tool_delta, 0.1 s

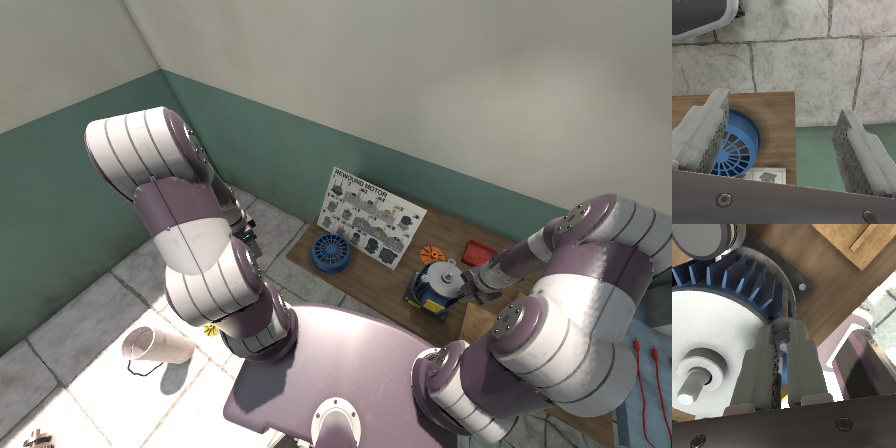R 411 717 221, 1 100 0, 30 0 -95, 12. L -274 617 346, 0 100 0, -72 0 69, 80. Base. Camera 914, 0 82 57, 100 0 0

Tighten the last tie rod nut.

R500500500500499556488 L500500500 B500500500
